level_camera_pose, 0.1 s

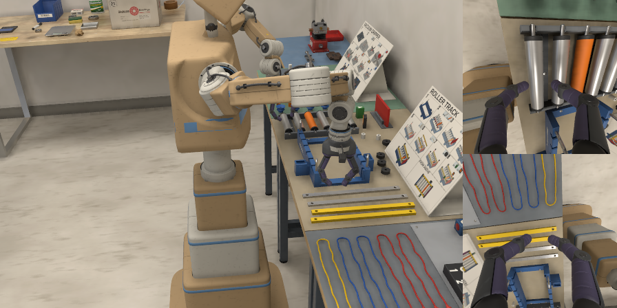R 263 810 1205, 0 100 0, -99 0 11, 27, tips 0 -22 146, 0 21 147. L 181 933 1905, 27 96 2, 96 -27 6, 37, tips 0 27 146, 0 -27 146. Base. Camera 995, -3 50 86, 100 5 0
R566702551500600500401500511027t500500500i500500500 L545733726527596502596473506037t500500500i500500500 B500500500

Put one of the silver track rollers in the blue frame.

L545740726528596502596472506029t500496500i500505500
